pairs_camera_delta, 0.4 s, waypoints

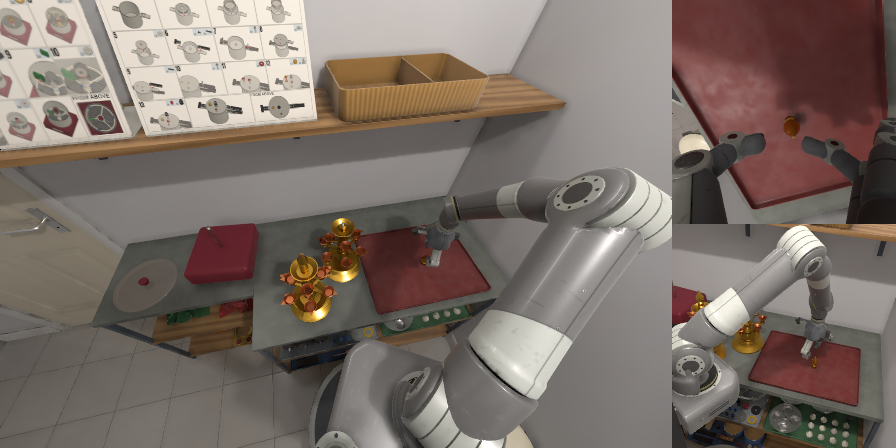R 383 122 934, -2 62 79, 16 -77 61, 43, tips 0 -34 158, 30 122 159, 0 32 160, -30 125 157. Base. Head 18 50. Camera 908, 0 -64 -77

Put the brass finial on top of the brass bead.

position x=+17 y=+14 z=+42 rotation rx=+0.6 ry=-0.2 rz=-2.1 grip=-1 thumb thumb_x=+0 thumb_y=+0 thumb_z=+0 index index_x=+0 index_y=+3 index_z=-3 middle middle_x=+0 middle_y=+0 middle_z=+0 ring ring_x=+0 ring_y=+0 ring_z=+0 | base forward=+0 left=+0 turn_left=+0.0
